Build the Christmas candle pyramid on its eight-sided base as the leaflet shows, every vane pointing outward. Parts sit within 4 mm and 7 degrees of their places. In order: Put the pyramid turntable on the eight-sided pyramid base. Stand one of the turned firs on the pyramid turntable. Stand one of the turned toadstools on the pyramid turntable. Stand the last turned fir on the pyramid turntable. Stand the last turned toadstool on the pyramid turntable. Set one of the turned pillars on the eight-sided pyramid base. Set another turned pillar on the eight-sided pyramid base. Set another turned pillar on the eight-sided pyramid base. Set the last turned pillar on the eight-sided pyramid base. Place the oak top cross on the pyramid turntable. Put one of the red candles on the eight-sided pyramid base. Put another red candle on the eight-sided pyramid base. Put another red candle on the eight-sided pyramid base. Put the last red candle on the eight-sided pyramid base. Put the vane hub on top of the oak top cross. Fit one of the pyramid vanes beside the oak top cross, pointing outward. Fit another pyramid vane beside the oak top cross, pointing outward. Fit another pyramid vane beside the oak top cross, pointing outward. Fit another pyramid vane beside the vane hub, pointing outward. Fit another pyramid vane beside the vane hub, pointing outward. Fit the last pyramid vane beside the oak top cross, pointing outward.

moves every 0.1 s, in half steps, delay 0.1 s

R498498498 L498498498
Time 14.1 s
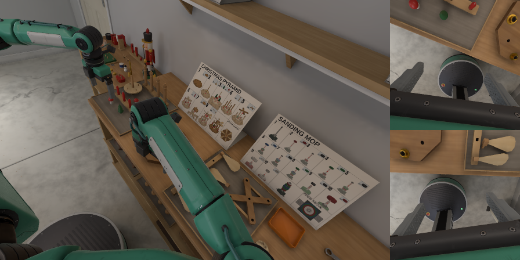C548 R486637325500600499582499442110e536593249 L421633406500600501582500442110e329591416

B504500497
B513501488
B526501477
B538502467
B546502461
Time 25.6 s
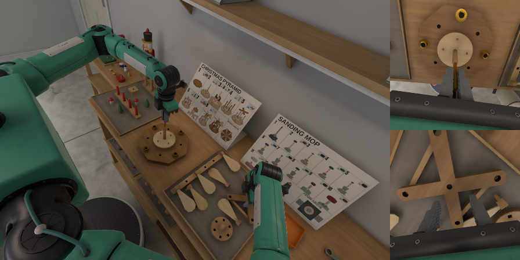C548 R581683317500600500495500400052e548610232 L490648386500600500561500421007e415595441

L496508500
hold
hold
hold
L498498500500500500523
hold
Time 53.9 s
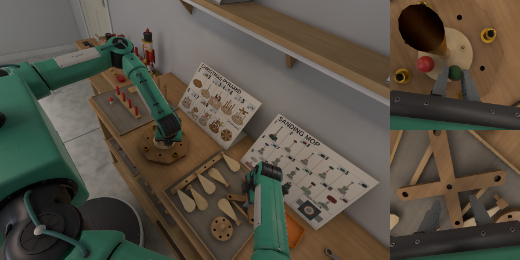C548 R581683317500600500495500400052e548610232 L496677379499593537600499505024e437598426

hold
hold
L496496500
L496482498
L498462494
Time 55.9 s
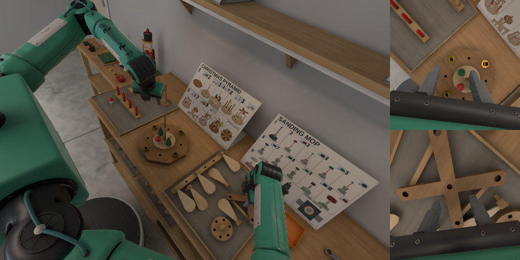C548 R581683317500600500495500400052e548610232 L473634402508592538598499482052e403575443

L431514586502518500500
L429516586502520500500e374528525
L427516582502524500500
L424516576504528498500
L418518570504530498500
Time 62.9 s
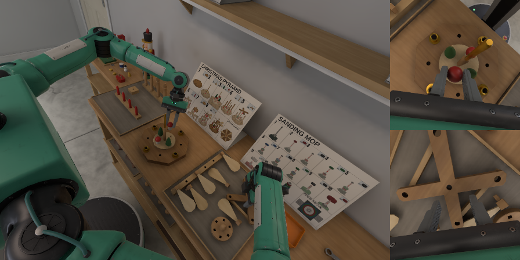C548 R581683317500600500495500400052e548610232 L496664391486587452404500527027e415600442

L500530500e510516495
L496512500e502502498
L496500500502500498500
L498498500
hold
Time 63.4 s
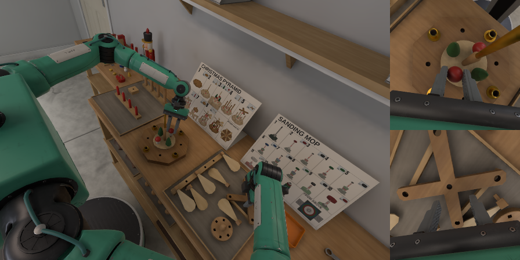C548 R581683317500600500495500400052e548609232 L497672390486587453405500530027e417603441

hold
hold
L494498502
hold
hold
hold
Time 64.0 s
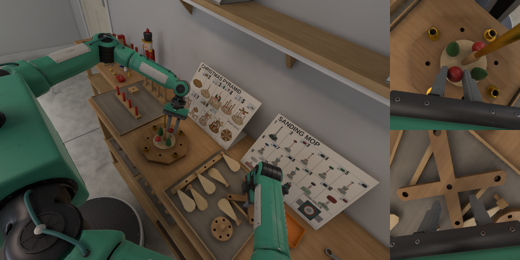C548 R581683317500600500495500400052e548609232 L497672391486587453405501530027e417603441

L498504500
L498510502
L496514502
L496516500
L496516500
L496514500
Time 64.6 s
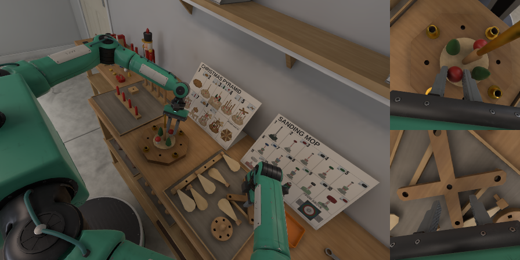C548 R581683317500600500495500400052e548609232 L497675391486587453405501530027e417605441

L498508500
hold
hold
hold
L496498500500500500511
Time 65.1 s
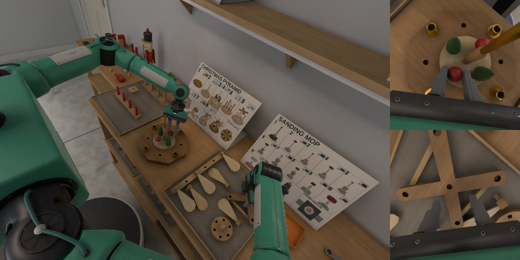C548 R581683317500600500495500400052e548609232 L497677391486587453405500530027e417606441

hold
hold
hold
L498490502
L500474506
Re502504506 L501454514e500476500
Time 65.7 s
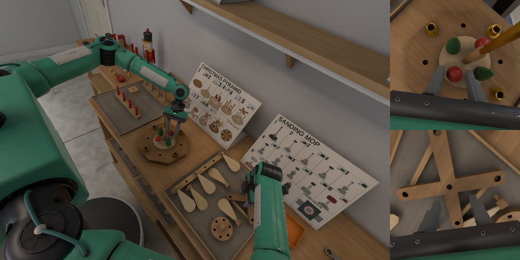C548 R581683317500600500495500400052e548609232 L497676391486587453405500530038e417606441

L503436522500498498500e496462502
L498430540504490498510
L490434564512480497500
L485444587518474497500
L482450599522468497500e449456517
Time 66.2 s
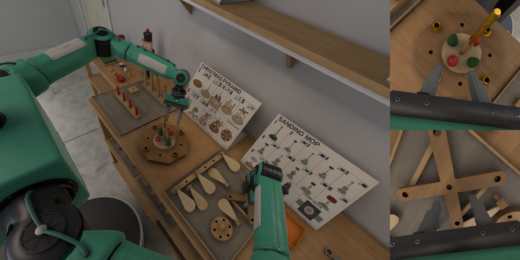C548 R581683317500600500495500400052e548610232 L497661400490589456403501522048e412596443

L480456603522466499500e451454513
L478456605524466499500e455456510
L476460607524466501500e460462506
L472464609524464503500e464468504
L466468608524464503500e468472504
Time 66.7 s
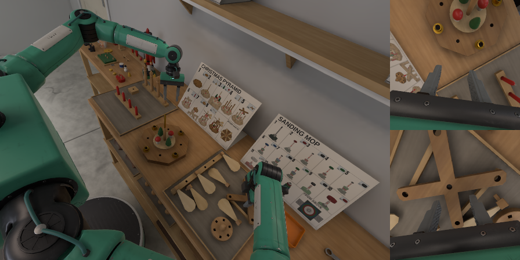C548 R581683317500600500495500400052e548610232 L492649428502597474400500492048e398584447

L462474608524464505500e472474502
L460484604524466507500e480482501
L460500598522468509500e488490499
L470516574516476507500
L484526539510488505500
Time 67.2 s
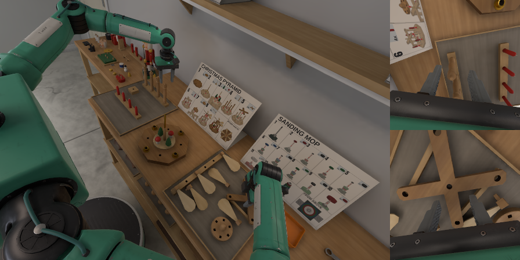C548 R581683317500600500495500400052e548610232 L483644456502600496408500460048e390578448

L493526512504496502500
L496514502
hold
hold
L498498498
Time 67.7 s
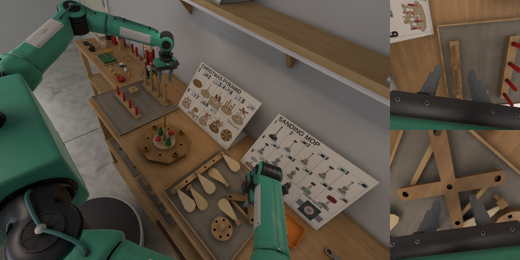C548 R581683317500600500495500400052e548610232 L481649462500600500411500454048e389580448

hold
hold
L498498498
hold
L498498498
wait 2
L500512498
L500528496
L498540498
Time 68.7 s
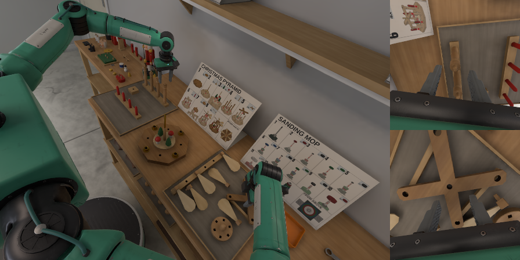C548 R581683317500600500495500400052e548610232 L481650461500600500411500454048e390580448

L498544498500500498500
L498540498e512514501
L498532500e510508499
L498514500e508510500
L498504498
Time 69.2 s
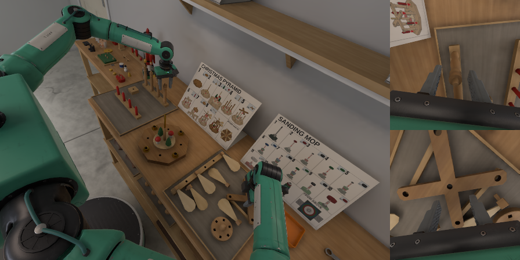C548 R581683318500600500495500400052e548610232 L482661461500600500411500454048e391584449

hold
hold
L498498500500500500460
L498498500500500500460
L496498500500500500462
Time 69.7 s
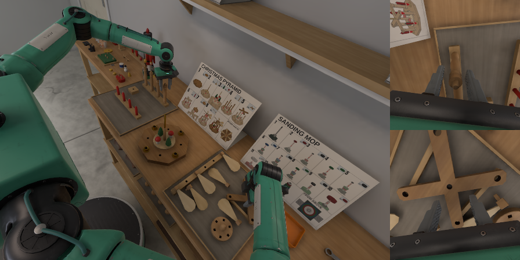C548 R581683317500600500495500400052e548610232 L482662461500600500411500454027e391585449

hold
L498496500
L498484498
L498470496
L503452488
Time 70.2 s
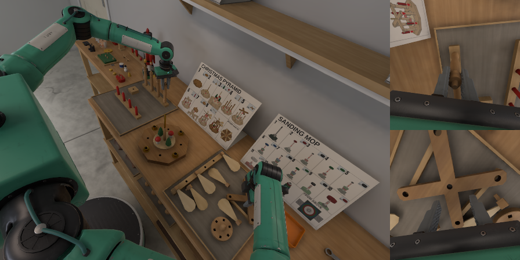C548 R581683318500600500495500400052e548610232 L482660461500600500411500454019e391585449

L507442474
L519444445e519468487
L529454417e531468484
L535470404e541478482
L536488400e545488483
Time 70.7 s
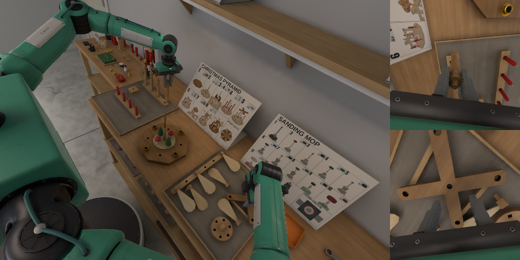C548 R581683317500600500495500400052e548610232 L487647447500600500411500454019e393578447

L536498398e551488479
L536500398e555490477
L536502398e555492475
L536502400e560494471
L536500398e562494467
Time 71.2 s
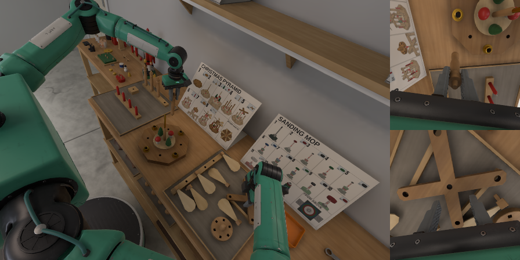C548 R581683317500600500495500400052e548610232 L497647420500600500411500454019e406574441

L536498398e562496465
L534500398e564498462
L534504400e564500458
L533512408500500498500e562506457
L529522419e556512461
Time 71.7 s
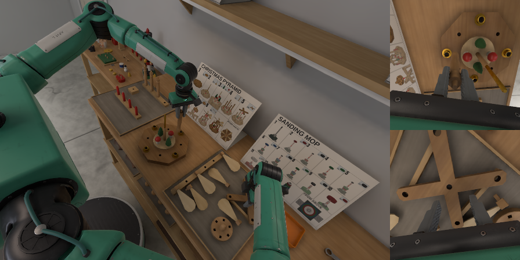C548 R581683317500600500495500400052e548610232 L508648392500600500411500454019e423571431

L515532449
L503532480
L498520498
L496506502500500500500
hold
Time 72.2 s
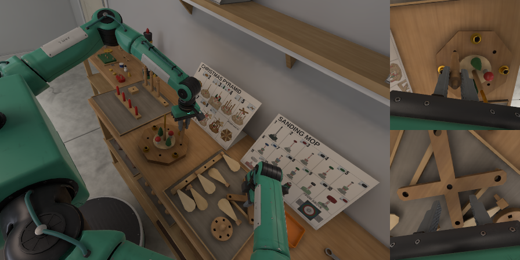C548 R581683318500600500495500400052e548610232 L511655383501600500411501454019e431575426

hold
hold
L498498500
hold
L496498502
hold
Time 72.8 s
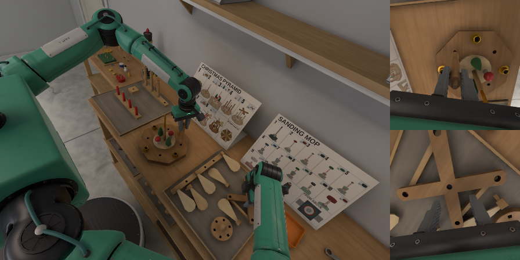C548 R581683317500600500495500400052e548610232 L511655383500600500411501454019e431575425

hold
hold
L498504498500500498500
L498512496
L498516498
L498516498
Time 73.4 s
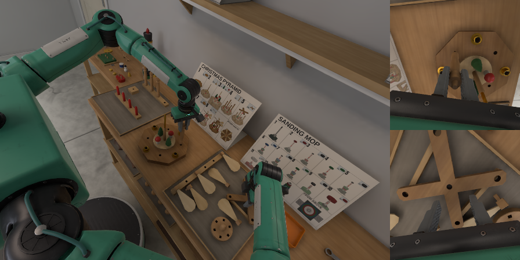C548 R581683317500600500495500400052e548610232 L511657383501600500411501454019e431576426

L498516500
L498516500
hold
L496502500
hold
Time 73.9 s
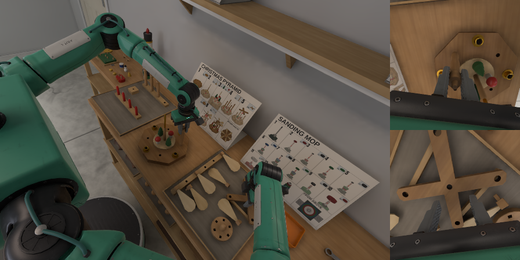C548 R581683317500600500495500400052e548610232 L511661383501600500411501454019e432578426

hold
L498498502500500500516
hold
L496498500
hold
L496494500
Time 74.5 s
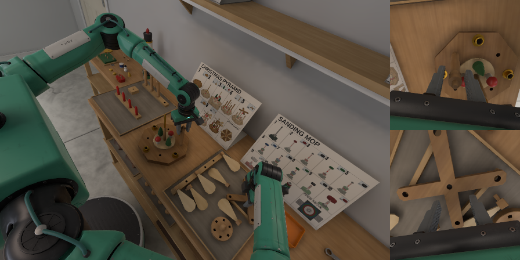C548 R581683317500600500495500400052e548610232 L511661383501600500411501454035e432578426

L498482500e502488494
L498464500
L498442500
L494428504500500498512
L487426521e476468507
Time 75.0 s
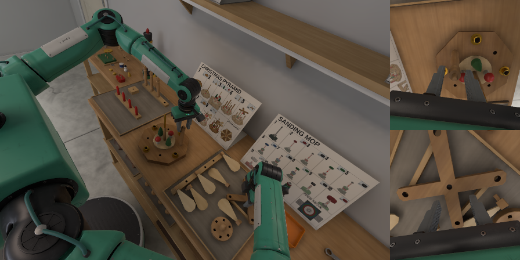C548 R581683317500600500495500400052e548610232 L511654383501600500411501455035e431574425

L475434545e463470516
L464456572e450486531
L455476592e442500541
L452484601e436506542
L452486601e438508539
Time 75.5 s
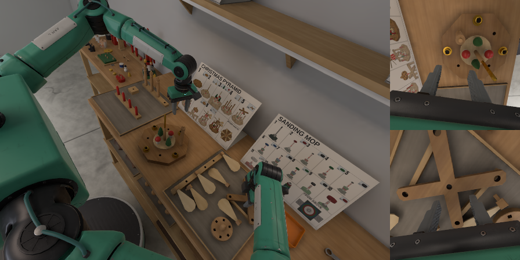C548 R581683317500600500495500400052e548610232 L505640397502600500411502455047e418568432

L450488599e440508535
L450488597e440508531
L452492599e444514529
L452496601e447516525
L450500601500500502500e451516521
